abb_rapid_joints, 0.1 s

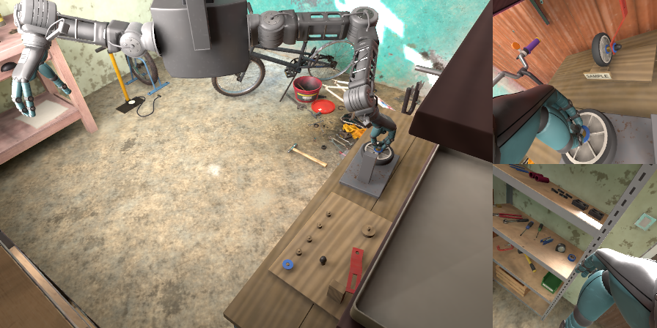R joints 2 105 28 120 87 -86 69, 454 -396 403, 9 12 -99, 85 -53 1, 96, tips 15 -12 123, 21 106 124, 4 106 125, -13 107 122. L joints 66 92 -81 112 53 -94 119, 393 588 92, 0 0 -100, 10 -100 0, 9, tips 15 -36 124, 24 -61 125, 6 -59 125, -10 -40 61. Torso joints 463. Base. Camera 1237 128 882, -71 -1 -70, 5 100 -6
T_ROB_R: MoveAbsJ [2.3,104.7,28.1,120.1,86.6,-86.0,69.2], vmax, fine, tool0;
T_ROB_R: g_MoveTo 96.0;
T_ROB_R: Set_thumb [14.9,-12.0,123.1];
T_ROB_R: Set_index [21.1,105.6,124.2];
T_ROB_R: Set_middle [3.9,106.3,125.3];
T_ROB_R: Set_ring [-12.5,106.7,121.6];
T_ROB_L: MoveAbsJ [66.4,92.3,-80.9,112.2,52.7,-93.7,119.0], vmax, fine, tool0;
T_ROB_L: g_MoveTo 9.5;
T_ROB_L: Set_thumb [15.0,-35.6,124.0];
T_ROB_L: Set_index [24.1,-61.2,125.5];
T_ROB_L: Set_middle [6.2,-59.0,124.6];
T_ROB_L: Set_ring [-9.9,-40.4,61.1];
Set_torso [462.6];
Set_base [0.0,0.0,0.0];

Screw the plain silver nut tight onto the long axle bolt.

T_ROB_R: MoveAbsJ [2.2,104.9,28.2,120.0,86.8,-86.0,69.1], vmax, fine, tool0;
T_ROB_L: MoveAbsJ [68.7,101.3,-85.5,118.4,47.4,-74.5,97.0], vmax, fine, tool0;
T_ROB_L: g_MoveTo 0.0;
T_ROB_L: Set_thumb [17.0,-49.6,119.5];
T_ROB_L: Set_index [22.1,-51.8,122.5];
T_ROB_L: Set_middle [6.1,-54.3,122.7];
T_ROB_L: Set_ring [-9.9,-40.4,58.6];
Set_torso [461.5];
